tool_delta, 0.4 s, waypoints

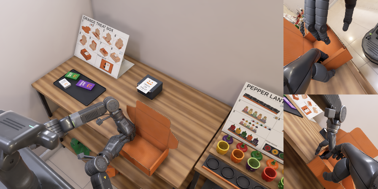R -117 1067 635, 31 88 36, 28 -45 85, 55, tips 15 12 124, 21 82 125, 4 81 125, -13 82 122, -27 85 109. L -97 1139 729, -4 100 4, -76 -6 64, 5, tips 15 -38 123, 21 -58 124, 4 -58 125, -12 -58 121, -27 -58 109. Base. Camera 1958, 0 74 68, 100 1 0

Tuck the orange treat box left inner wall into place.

R537510521495495513499t500500500i499499500m500500499l500499500 L500500500500500500495t499489496i500507498m500504498r500501499l500500500 B500500500
